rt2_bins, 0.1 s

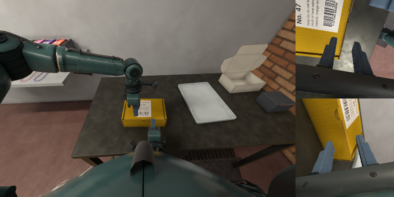R 376 -34 86, 94 -3 -34, 34 -1 94, 41. L 427 43 139, -10 0 -99, -99 3 10, 29. Base. Head -2 46. Camera 109 -2 550, 69 -2 -72, -3 -100 0

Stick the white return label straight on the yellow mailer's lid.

0 128 115 136 128 128 128 128 128 143 137 128 128 128 127 128 128 128 128 128
